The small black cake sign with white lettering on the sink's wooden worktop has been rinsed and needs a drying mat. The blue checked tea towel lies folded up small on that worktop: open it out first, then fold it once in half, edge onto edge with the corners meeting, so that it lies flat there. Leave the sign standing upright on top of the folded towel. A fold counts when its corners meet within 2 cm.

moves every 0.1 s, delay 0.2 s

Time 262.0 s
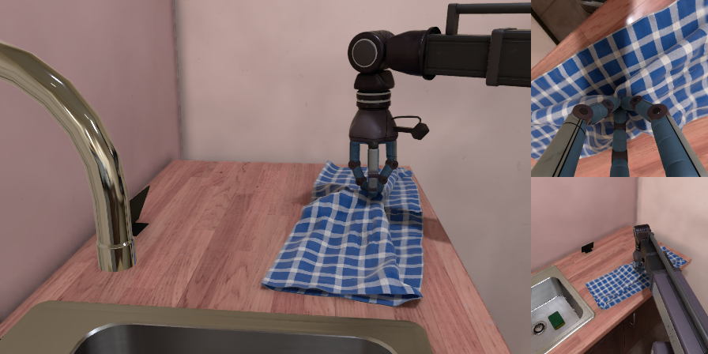C518 R548577478511599498406510467002t500491648i509505647m493505648e561516463

R497491500497500481500
R497489500497500482500
R497488500498500484500
R498489500498500487500
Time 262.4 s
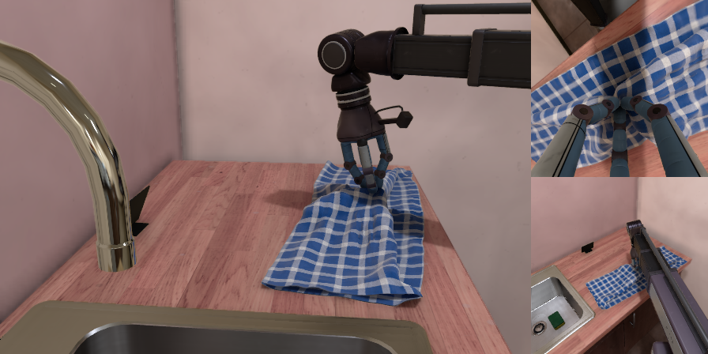C518 R548574477532594494410529467002t500491648i509506647m493505648e548516466

R499493500499500492500
hold
R500499500
hold
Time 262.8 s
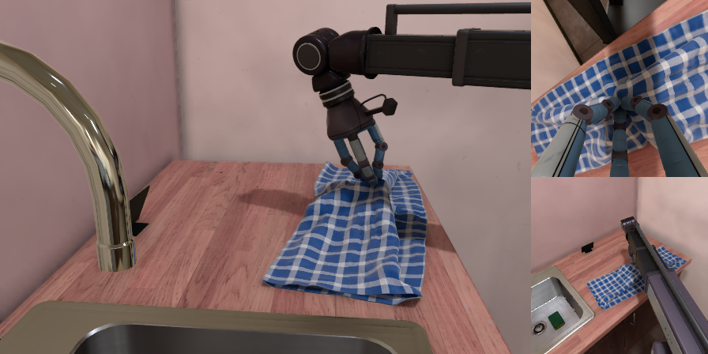C518 R548571477543590493414538466002t500491648i509506647m493505648e542516468

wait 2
R496501501500500501500
R491503502500500503500
R485507503501500508500
R482510503502499512500
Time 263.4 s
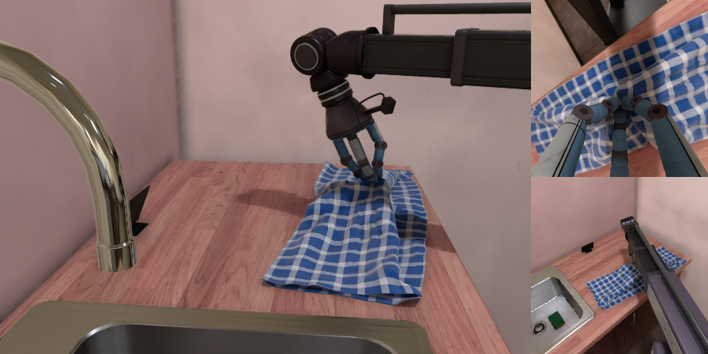C518 R547572478542590493414537466002t500491648i509506647m493505648e541516468

R483512504502497516500
R485511504502495519500
R489510503501493521500
R493508502502492522500
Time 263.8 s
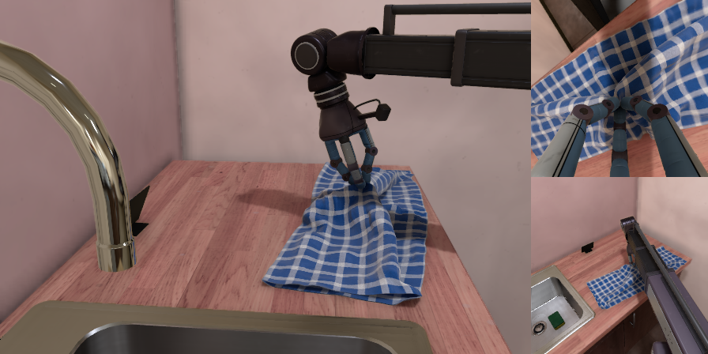C518 R541575479530595495410526465002t500491648i509506647m493505648e544516467

R497505501502492519500
R499503500502493516500
hold
hold
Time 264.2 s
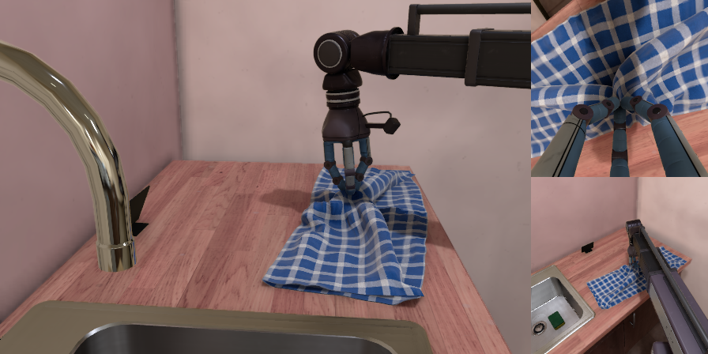C518 R538577480507600499410506457002t500491648i509505647m493505648e555516465

hold
hold
hold
R497500501
R493500502
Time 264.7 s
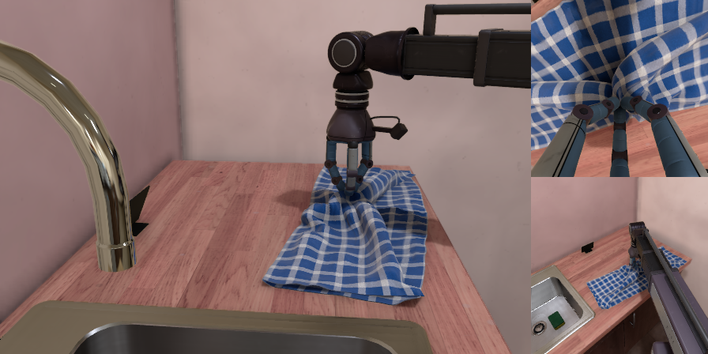C518 R538578480501600500411501455002t500491648i509505647m493505648e557516465

R488500503500499501500
R485500504
R485500504
R487500503
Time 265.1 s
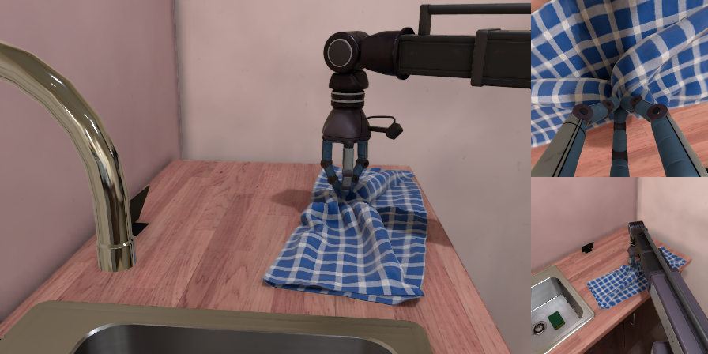C518 R534578481500600500411500454002t500491648i509505647m493505648e555516466

hold
hold
hold
hold
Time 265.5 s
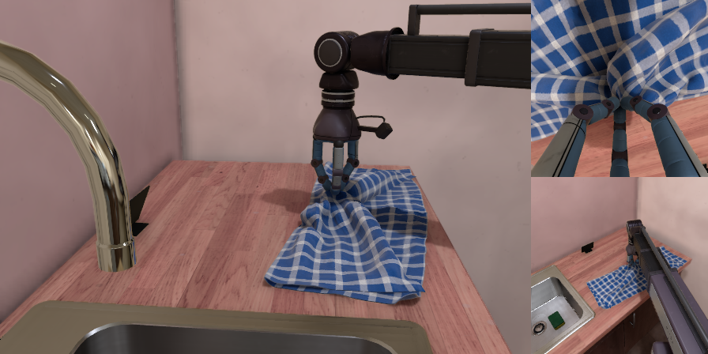C518 R531578482500600500411500454002t500491648i509505647m493505648e552516467

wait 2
R500502500
R499507500e500507500
R499512500e500512500
R500513500e500513500
R500509500
